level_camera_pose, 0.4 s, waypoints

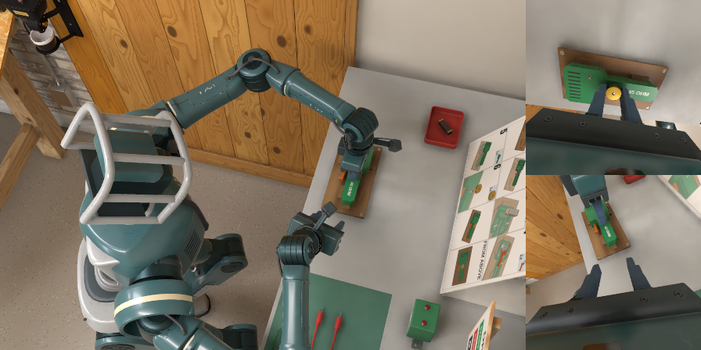R 36 1424 642, 35 70 62, 87 -1 -49, 46. L 107 1476 803, -2 100 1, -35 0 -93, 25. Base. Camera 1532, -7 88 47, 100 8 0
R509856410535570562587499451046 L527869451498600501465500407025 B500500500

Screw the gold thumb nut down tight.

L527869451497600500525501403038
